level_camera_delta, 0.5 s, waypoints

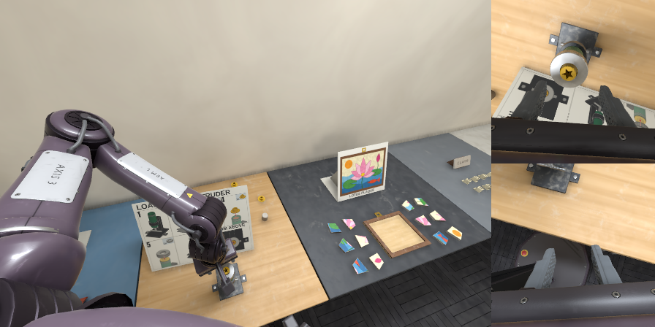R 93 679 18, -28 88 38, 81 0 59, 46. L -80 630 177, 4 100 8, -90 7 -43, 68. Base. Head 14 45. Camera 823, 0 71 71, 100 0 0

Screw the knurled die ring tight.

R499500501499500500500 L436472548520471490500 B500500500 E500501
